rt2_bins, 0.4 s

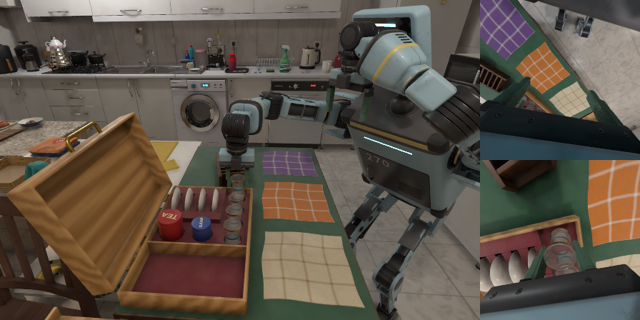R 642 -225 897, 0 0 -100, -80 60 0, 47. L 361 -56 1137, 0 0 -100, 0 100 0, 110. Base. Camera 1048 425 1386, -48 -75 -46, -84 55 -1

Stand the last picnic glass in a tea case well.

0 129 128 113 128 128 128 154 128 128 128 128 128 128 0 128 128 128
